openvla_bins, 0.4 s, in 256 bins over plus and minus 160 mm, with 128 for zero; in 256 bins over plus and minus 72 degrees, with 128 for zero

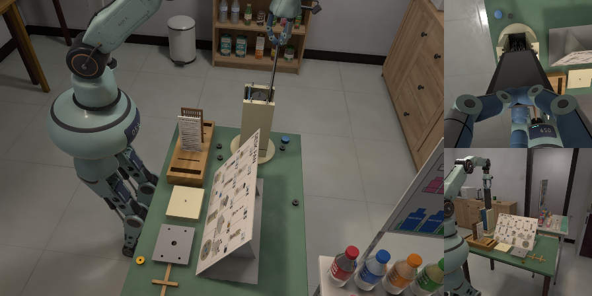R 184 -342 1090, -6 70 71, -68 49 -54, 0, tips 0 -6 145, 6 1 145, -8 6 146. Base. Camera 1041, 3 -70 -72

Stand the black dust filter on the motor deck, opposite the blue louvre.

128 132 132 128 128 128 69 128 128 128 128 128 128 128 128 128 128 128 128
